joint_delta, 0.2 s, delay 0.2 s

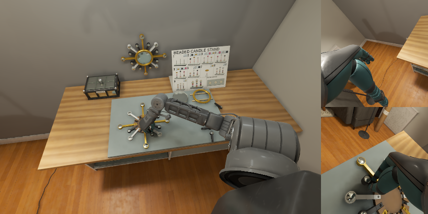R joints -14 36 11 102 64 -75 -54, 388 -394 55, -11 -6 -99, 63 77 -12, 0, tips 15 36 125, 16 56 126, 7 44 65, -10 43 57. L joints 77 37 -58 111 53 -100 60, 548 119 442, 0 0 -100, -100 0 0, 96, tips 15 12 123, 21 -106 124, 4 -106 125, -13 -107 122. Torso joints 540. Base. Head -68 54. Camera 188 -68 815, 22 -55 -81, -93 -38 0

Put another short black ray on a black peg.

R503491498475509517473500t500508497i501492497m500500500r500500500 B500500500
